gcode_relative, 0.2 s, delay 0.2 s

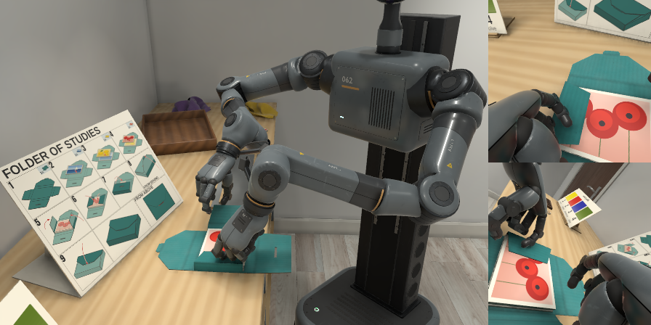R 576 -115 59, 18 4 -98, 95 24 19, 36, tips 16 10 112, 27 82 113, 6 44 75, -12 33 68. L 611 35 32, -40 -25 -89, -92 9 38, 34, tips 17 -11 113, 27 -79 113, 6 -44 75, -12 -33 67. Base. Camera 1092 640 585, -58 -71 -40, -77 64 -3

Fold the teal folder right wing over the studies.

T1 G91 G1 X8.9 Y7.5 Z8.0 A0.0 B0.0 C0.0 S35.1
T2 G91 G1 X0.0 Y0.0 Z0.0 A0.0 B0.0 C0.0 S34.9
